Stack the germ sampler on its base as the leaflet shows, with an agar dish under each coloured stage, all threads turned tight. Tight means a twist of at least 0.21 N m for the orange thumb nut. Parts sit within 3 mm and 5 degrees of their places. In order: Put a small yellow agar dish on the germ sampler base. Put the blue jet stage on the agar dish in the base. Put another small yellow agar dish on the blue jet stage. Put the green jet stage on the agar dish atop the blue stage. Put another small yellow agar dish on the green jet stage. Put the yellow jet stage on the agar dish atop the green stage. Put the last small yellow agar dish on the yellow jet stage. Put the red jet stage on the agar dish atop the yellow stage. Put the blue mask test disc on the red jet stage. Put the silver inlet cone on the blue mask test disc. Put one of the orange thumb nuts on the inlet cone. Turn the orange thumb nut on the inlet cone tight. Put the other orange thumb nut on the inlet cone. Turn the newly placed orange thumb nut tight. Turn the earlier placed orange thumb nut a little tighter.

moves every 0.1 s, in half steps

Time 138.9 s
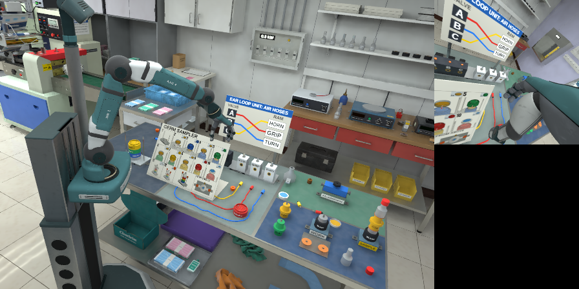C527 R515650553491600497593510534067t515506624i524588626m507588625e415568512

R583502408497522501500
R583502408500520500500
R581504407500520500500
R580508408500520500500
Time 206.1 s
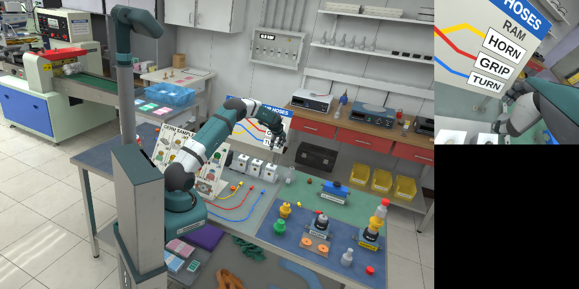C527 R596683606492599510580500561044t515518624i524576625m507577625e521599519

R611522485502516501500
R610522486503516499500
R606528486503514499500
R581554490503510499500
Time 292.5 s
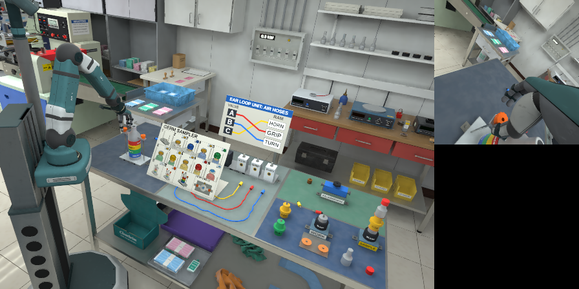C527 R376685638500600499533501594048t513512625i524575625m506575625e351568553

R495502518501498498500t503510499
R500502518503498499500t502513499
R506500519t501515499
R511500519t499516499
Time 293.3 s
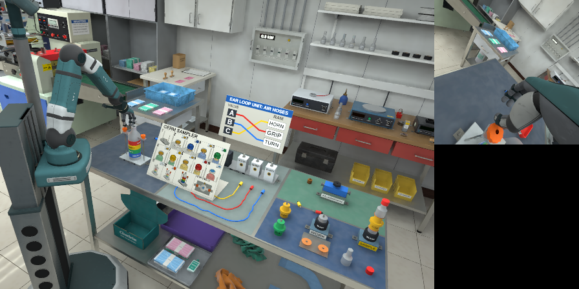C527 R379685643500600500534500594028t518532622i524575625m506575625e352570556

R513502493500502500500t491498500
R509500491500502500500t494494501
R508500488500502500500t497492501
R507502486500502500500t499490502
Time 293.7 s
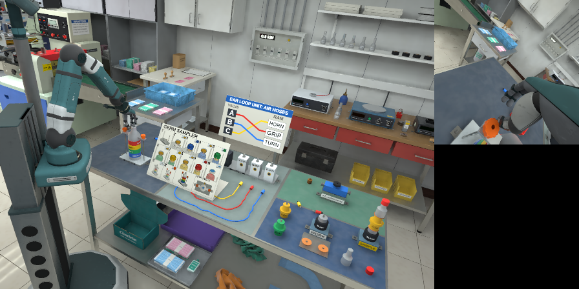C527 R381685642500600500536500593030t511530622i524575625m506575625e353569556

R505502482500502500500t500488502
R500502482t502487502
R495502484t503487502
R491502487t505488501
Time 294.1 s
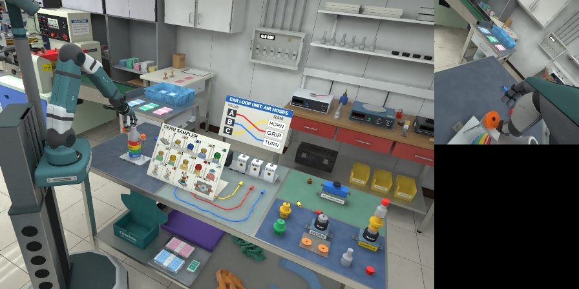C527 R381685639500600500536500593040t509520624i524574625m506575625e353569554

R488500489t507491501
R486500493500498500500t508494501
R486500497t508498500
R485500499500498500500t507501500
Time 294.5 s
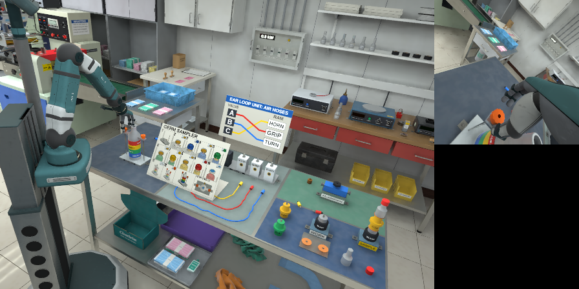C527 R379685637500600500535500594049t515511625i524575625m506575625e352568553

R487500504500496500500t506504500
R487500507t503506500
R490500511500498500500t501507500
R493500514500498500500t501508500
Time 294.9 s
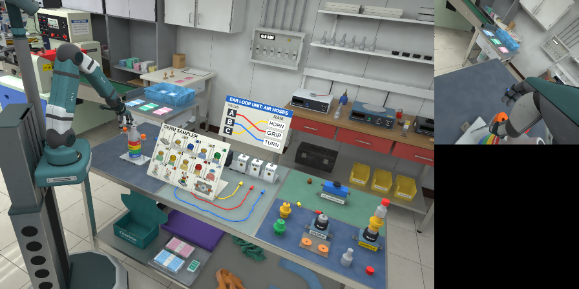C527 R376686638500600500533500595047t518512625i524574625m506575625e351568553

R495500518t500509499
R500500518t499510499
R504500518t498512499
R510498516t496512499
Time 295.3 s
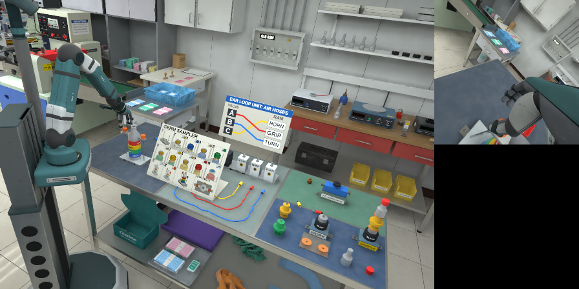C527 R376686641499600499532501595046t522514625i524574625m506575625e351569555

R513500514t494513499
R517500511503502499500t492513498
R520500505
R519502498500502500500t488505499
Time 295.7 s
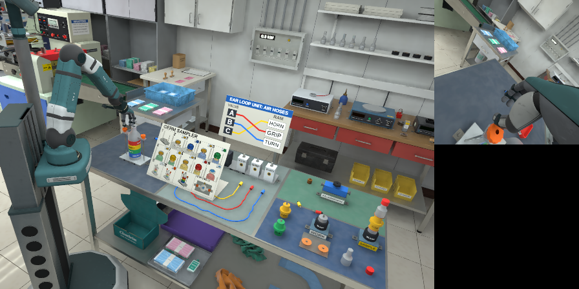C527 R379685643500600500534500594030t520530623i524575625m506575625e352570556

R513502493500502500500t488498500
R509502491500502500500t490494501
R508502488500502500500t493491501
R507502486500502500500t496489501
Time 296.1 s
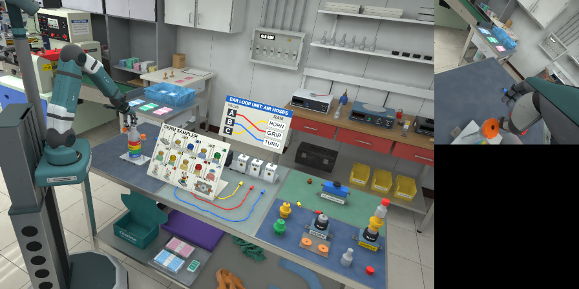C527 R382685642500600500536500593031t510529623i524574625m506575625e353570556

R503502481t499488501
R498502481t501488502
R495502484t503489502
R494502486t505491502
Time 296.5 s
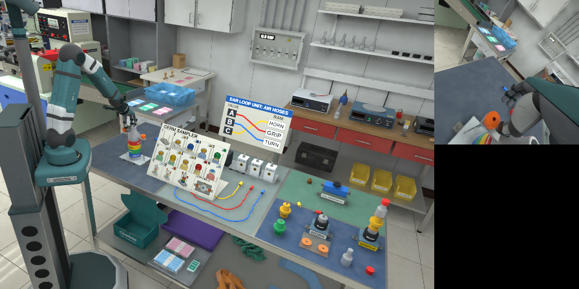C527 R381686639500600500536500593042t508518624i524574625m506575625e353569554

R490500488t507493501
R487500491500498500500t508496501
R484500496t508499500
R484500501500496500500t506503500
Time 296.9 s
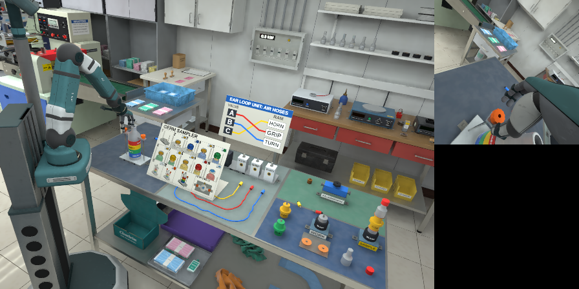C527 R378686637500600500535500594048t514512625i524575625m506575625e352568553

R487500504t505505500
R487500507500496500500t505506500
R489500512t504507499
R492500516500498500500t503508499
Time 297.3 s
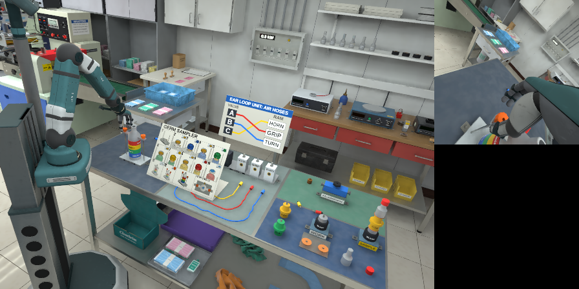C527 R376686639500600500532500595047t518513625i524574625m506575625e351568553

R498500517t502509499
R501500516t500511499
R505498516t498512499
R510498516t496512499
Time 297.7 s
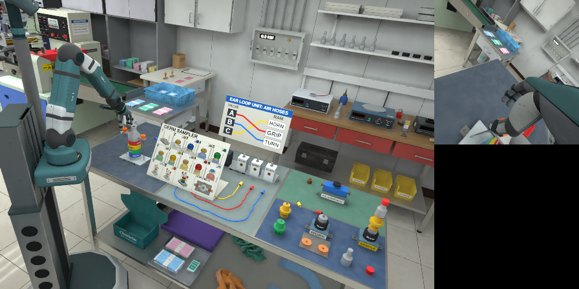C527 R376686641500600500532500595045t522515625i524574625m506575625e351569555

R515500514t494512499
R517500511500502500500t492512498
R517500506500502500500t490509499
R520500501501502498500
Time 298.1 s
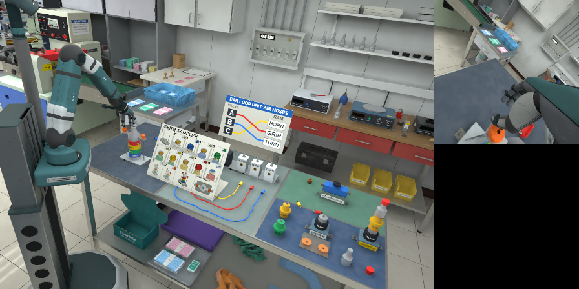C527 R379686643500600500534500594031t522529623i524574625m506575625e352570557

R516500495500502500500t486501500
R512502490500502500500t489495500
R508502488500502500500t491492500
R505502485500502500500t495489501
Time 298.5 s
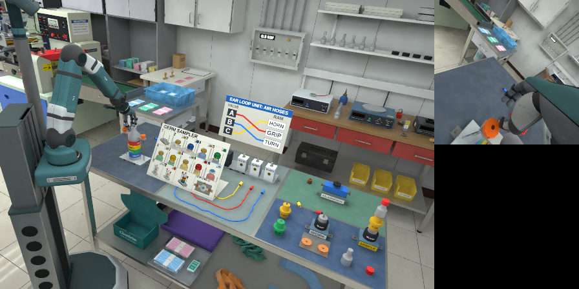C527 R382686642500600500536500593031t509529622i524574625m506575625e353570556

R505502482t498488501
R500500482t502489502
R497500485t504492501
R493500487t506494501
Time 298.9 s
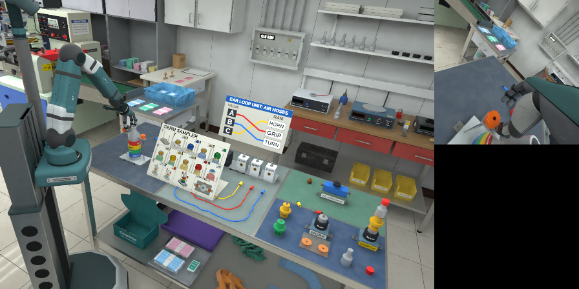C527 R381686638500600500536500593043t508517624i524574625m506575625e353569554

R489500490t507496501
R488500494500498500500t507499501
R486500497500496500500t507501501
R487500500t508503500
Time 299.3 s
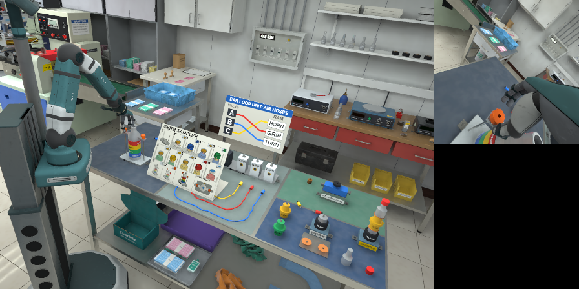C527 R379686637500600500534500594046t512513625i524574625m506575625e352568553

R490500502t508504500
Rt507506500
Rt506507500
Rt504508499
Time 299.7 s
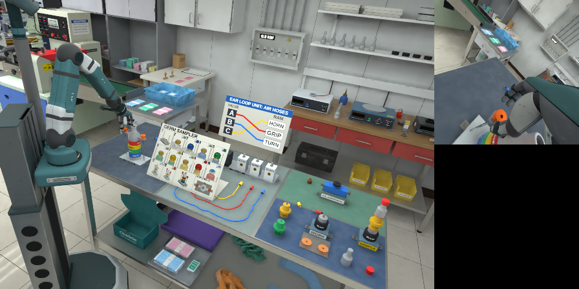C527 R378686637500600500534500594046t517514625i524574625m506575625e351568553

Rt503509499
R500500504t502510499
R494500508500498500500t502510499
R492500512500496500500t501511499
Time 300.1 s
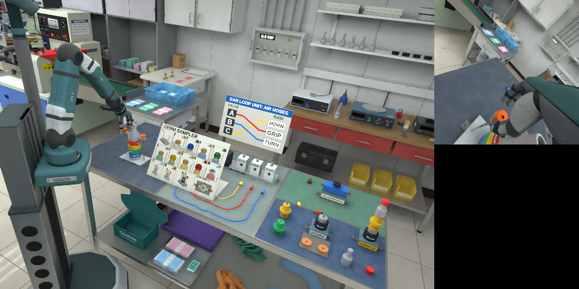C527 R377686637500600500533501594045t517515625i524574625m506575625e351568553

R492500516t501512499
R495500518
R501500521501498498500t500513499
R505500521t498513498
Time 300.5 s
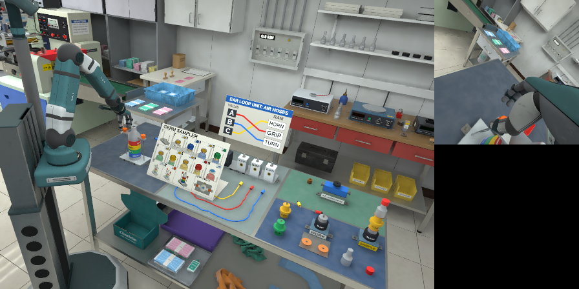C527 R375686640500600499531501595043t521517625i524574625m506575625e351569555

R509498518t495513498
R512498515502502501500t493511498
R513500509t491507499
R517500506500502500500t489504499
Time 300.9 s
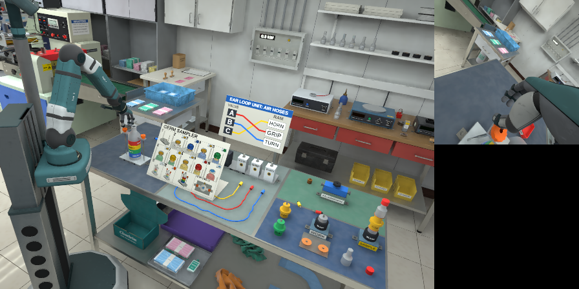C527 R377686643500600500533500594030t520530623i524574625m506575625e352570556

R517500502500502500500t488499500
R515502497500502500500t490494500
R513502493500502500500t493491501
R513502488500502500500t495489501
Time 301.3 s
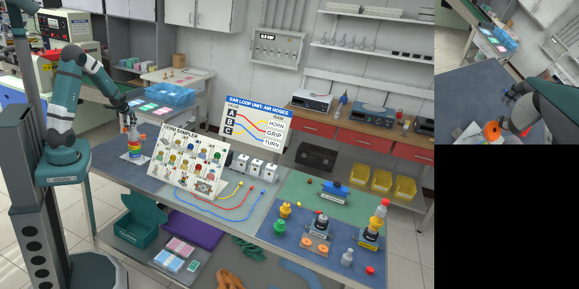C527 R381686643500600500535500594030t511530622i524574625m506575625e353570557

R510502485500502500500t498488502
R506502483500502500500t500487502
R502502483500502500500t502486502
R497502483t504486501
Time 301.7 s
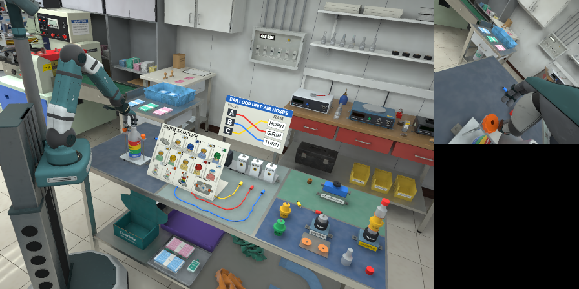C527 R382686640500600500536500593039t509521624i524574625m506575625e353569555

R493502483t506488501
R492502485t506492501
R488502489500498500500t508495501
R485500495t508499500
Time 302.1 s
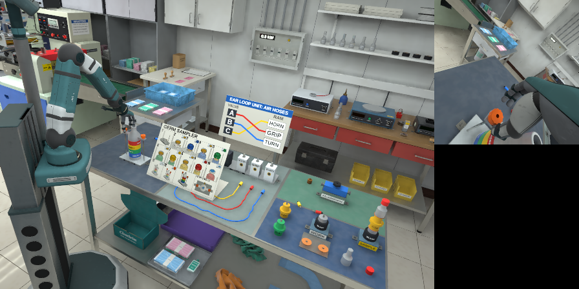C527 R380686637500600500535500594049t514511625i524574625m506575625e352569554

R486500497500498500500t505503500
R487500503500498500500t504505500
R487500507500496500500t502507500
R488500510t501507500
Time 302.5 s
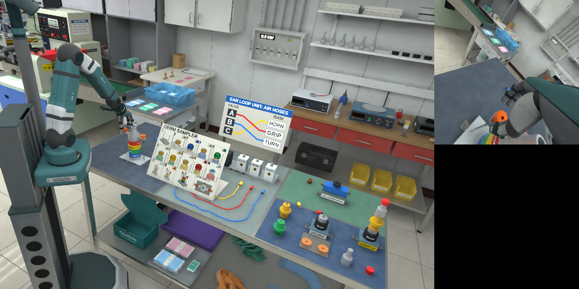C527 R377686638500600500533500594047t517512625i524574625m506575625e351568553

R491500513500498500500t500508500
R495500515500498500500t500509499
R498500517t500511499
R503500517t500513499
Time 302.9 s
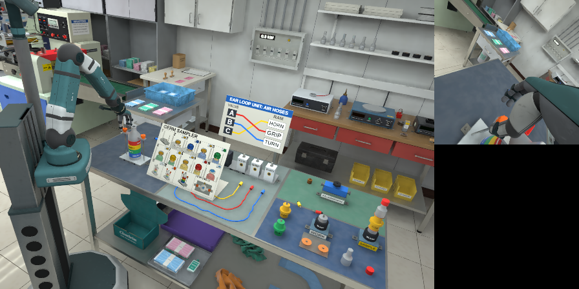C527 R376686640500600499532501595048t518512625i524574625m506575625e351569555

R507500517t498514499
R512500517t497516498
R515500514t494517498
R517500511501502498500t491517498
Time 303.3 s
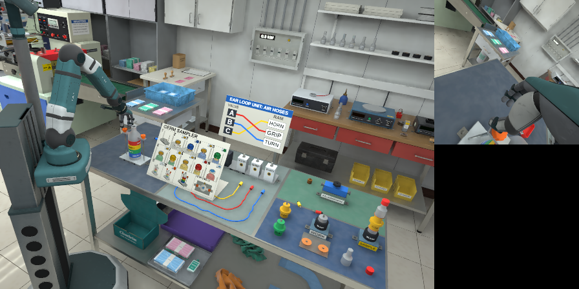C527 R377686643500600500533500595039t525521624i524574625m506575625e352570557

R518500505500502500500
R519500498500502500500t487506499
R515502492500502500500t488498499
R508502493t492494500
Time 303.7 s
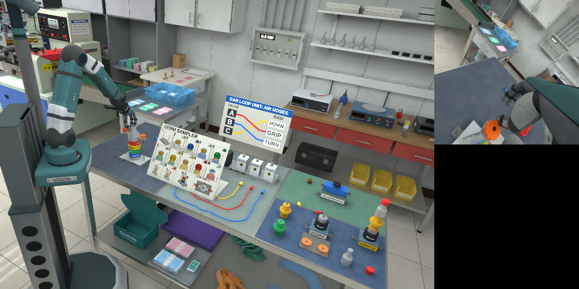C527 R381686642500600500535500594027t512532622i524574625m506575625e353570557

R503500495500502500500t495491501
R502500496t499489502
Rt502489502
Rt504489502
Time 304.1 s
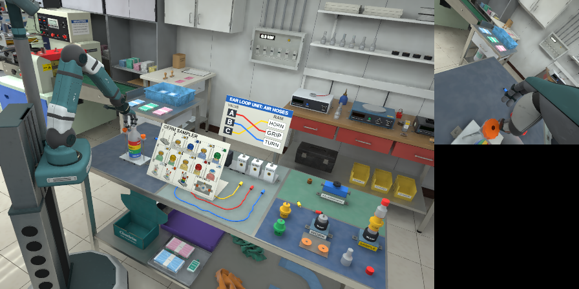C527 R381686642500600500535500594033t508526623i524574625m506575625e353570557

R502502501t505488502
R509502505t507488502
R517502497500504500500t508488501
R523502480500508500500t508490501
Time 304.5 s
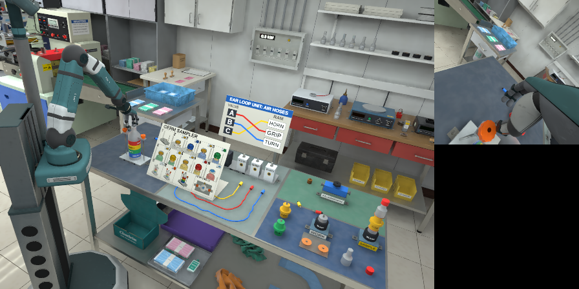C527 R384686643500600500537501593041t513519624i524574625m506575625e354570558

R516502463t506492501
R500500455t505494501
R481498459t501500500
R465500471500496500500t498505499
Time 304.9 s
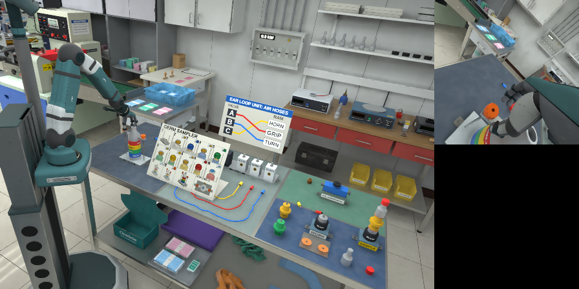C527 R382686635500600500538500592046t518513625i524574625m506575625e353568553

R461500485498484495500t497506499i500496500m500496500
R471500496496468482500t498506500
R479500501493458474500t499505500
R484500501493454470500t499504500
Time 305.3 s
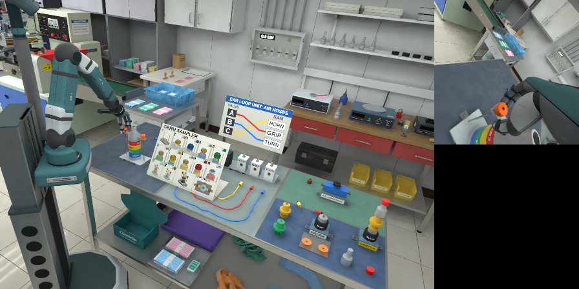C527 R377686634514599498516500599036t515520624i524571625m506571625e350567551

R485498499496454469500t500502500i500498500m500499500
R487500498499456466500t500509498i500495499m500495499
R492502498502458465500t500505500i500495500m500496500
R493502496505460464500i500496500m500496500
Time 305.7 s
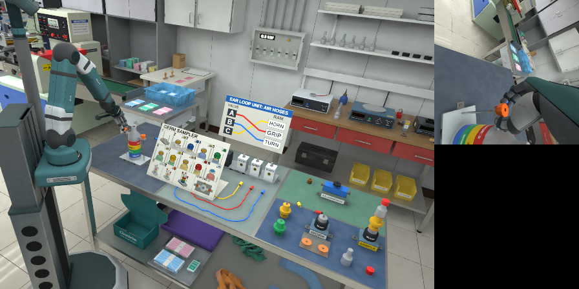C527 R376686634537593506484500599025t515527624i524567625m506567625e349567550

R495502497506468470500t500502501i500501500m500497501
R496502498504484484500t500503500i500502500m500496500
Rt500504500m500496500
Rt500502500m500501500
R498500499500500500500t500508498i499496499m500496498
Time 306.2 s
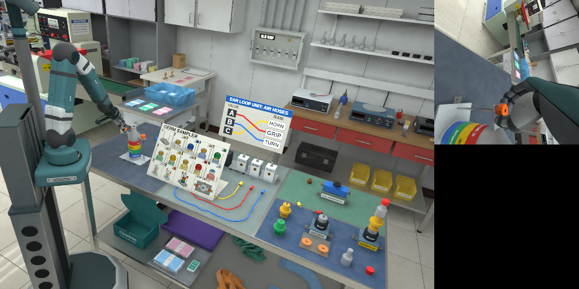C527 R376686634545588513473500596023t515528625i524568625m506565626e349567550

Rt501516495i499492498m500492497
Rt502521492i499489497m499489495
Rt503523491i499489497m499488495
R500498500498508508500t503526490i499488496m499487494
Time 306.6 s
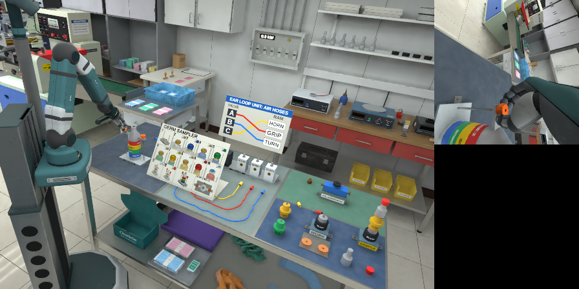C527 R376687633545588513473500596019t515531624i524566625m506563625e349567550

R503496504494526524500t503528489i498487496m500486494
R504496505494540538500m500487494
R507496504497548541500
R508496502501550538500t506528489
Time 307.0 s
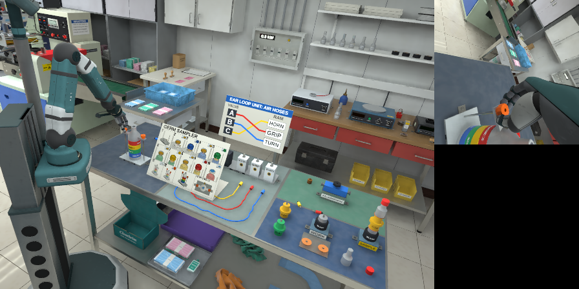C527 R376686634523597500501500600018t513531624i523564625m506562624e349567550

R506496501503550538500
R506496501506550537500
R507498499510552534500
R505498498512552533500
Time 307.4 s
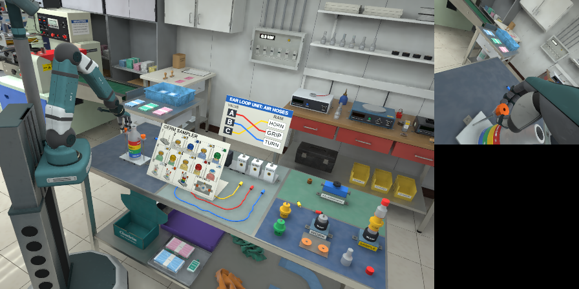C527 R376686633498600501537500593018t513531624i523564625m506562623e350567550

R506498496515552532500
R506500496519552532500
R505500496523550530500t507529488m499489496
R505500496528548530500
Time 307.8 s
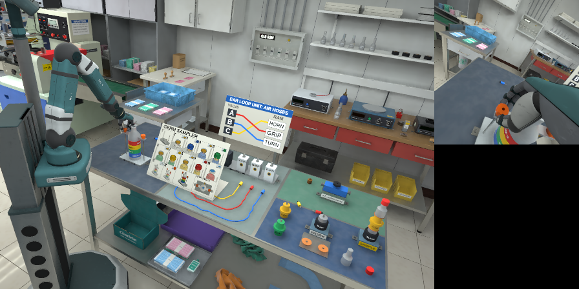C527 R377686633479596519567500574017t513531624i523564625m506561623e351567549

R503502495530546529500
R503502495528538525500
R503502499516520513500
R502500501
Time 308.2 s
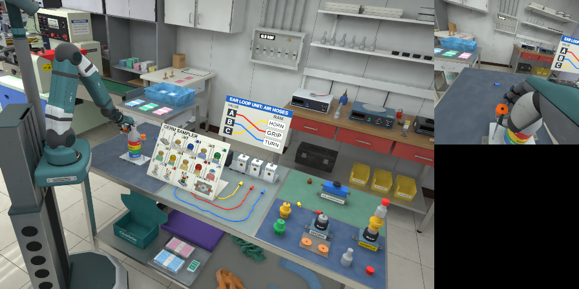C527 R377686633473589538581500559017t514531624i523565625m505561623e351567550

R501500503502502501500t507529488i498487496m500491497
R501500503
hold
R501500503498498499500t504516495i499493498m500495499
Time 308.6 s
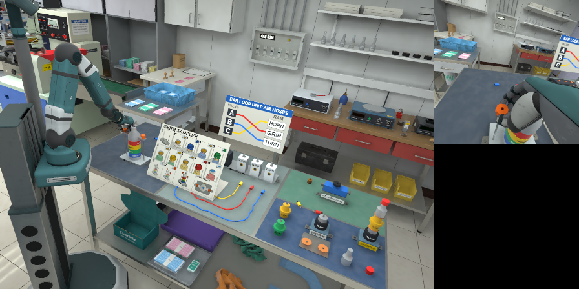C527 R377686633473588538581500558017t514531624i523565625m505561623e351567550

R500500504496496498500t500502500i500499500m500499500
R500500504496496498500t500498500i500502500m500502500
R501500503497496496500t500497500i500504500m500504500
R498500504493490492500t500494500i500506500m500507501
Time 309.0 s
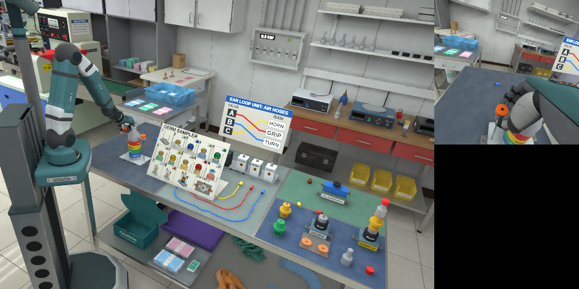C527 R377686633474590535579500561025t514527624i523568625m505564623e351567549

R497498505481476484500t501495500i500503500m500507501
R496496507472460475500m501504501
R496496507472450468500t501499500i501500500m501502501
R495498506473444464500
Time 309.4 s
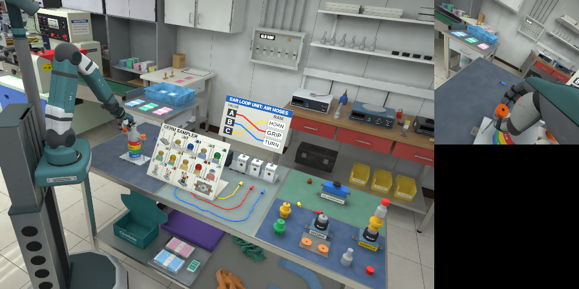C527 R377686633485598512558499581033t514523624i524570625m506570625e351567550

R493498505478442464500
R491498504483440462500
R492500503486440461500
R491500500490442459500
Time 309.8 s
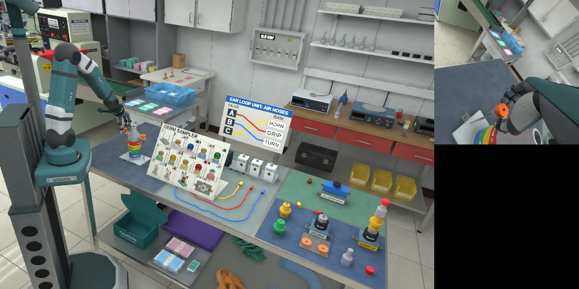C527 R377686634511599498519500598033t515523624i524570625m506570625e350567550

R491502500495442457500
R490502497500444455500t500505500i500495500m500496500
R491502495506446454500
R491502495507456461500t500505500i500495500m500496500
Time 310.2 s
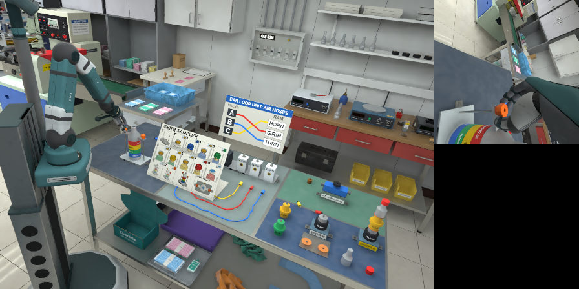C527 R376686633541591510479499598025t515527624i524567625m506567625e349567550

R495502497502476479500t500504500i499500500m500496500
Rt500501500m500496500
R500500500500500500500t501504499i499497499m500499499
Rt502515495i499490497m500494497
Rt502522493i499488497m499491496
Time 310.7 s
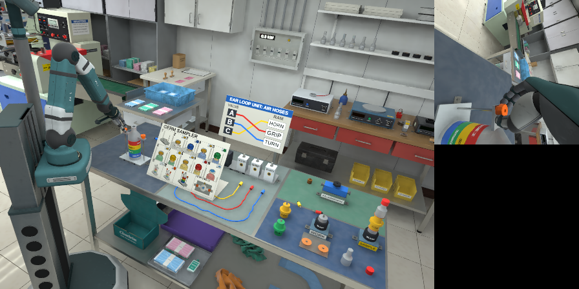C527 R376686633545588513473500596021t515529624i524565625m507565625e349567550

R502500501498508508500
R504498502494526524500i499489497m499490496
R507496504495540536500t502521493i498489497
R509496505498546539500t503522492
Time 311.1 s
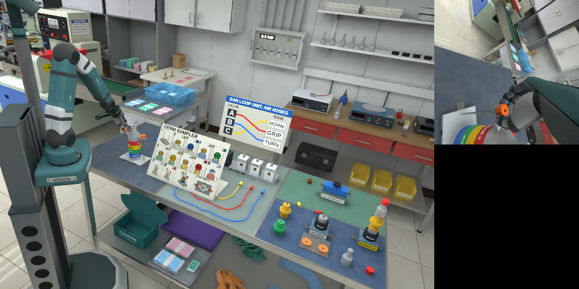C527 R376686634530595503492500600020t514530624i524564625m506564624e349567550

R508498502501548538500t504525491i498488496m500489496
R508498502503550538500t505528489i498486495m500488495
R509498500506552537500t506528489
R509498500510552534500t507529488i497485495m500487495
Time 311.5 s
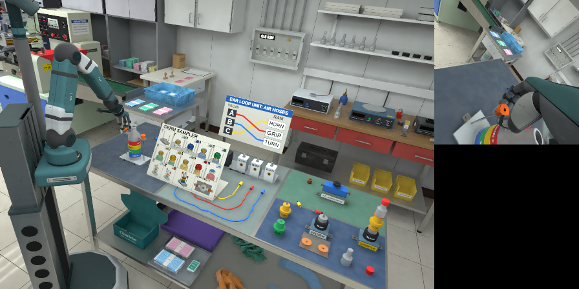C527 R376686633504600499529500596018t512531623i525563625m506563624e350567550

R508498497512550533500
R508498497515550532500
R508500497519550532500
R507500495523550530500
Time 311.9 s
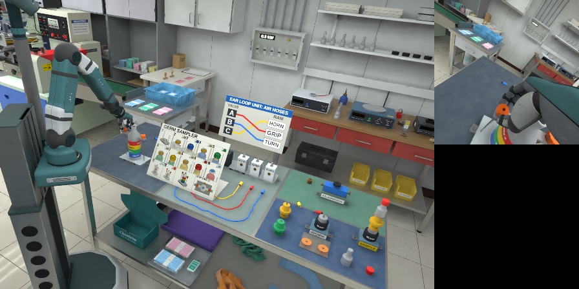C527 R376686633483598513561500579017t513531624i525563625m506562623e351567550

R505502494528548530500
R505502494530546529500
R505502494528538523500t507529488i496484494m500489496
R504502497516520513500
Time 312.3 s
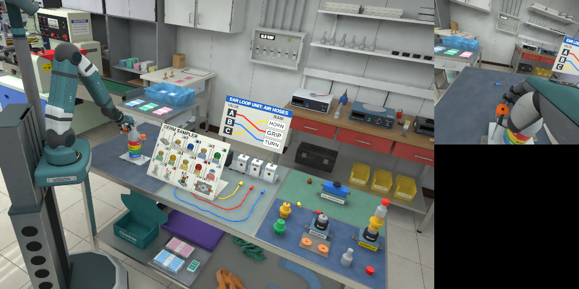C527 R377686633473589538581500559018t514530624i524564626m506561623e351567549

hold
Rm500491498
hold
Rt503517495i499490497m500495499
R499500502496496498500t500502500i500499500m500499500
R499500502495494497500t500498500i500502500m500502499
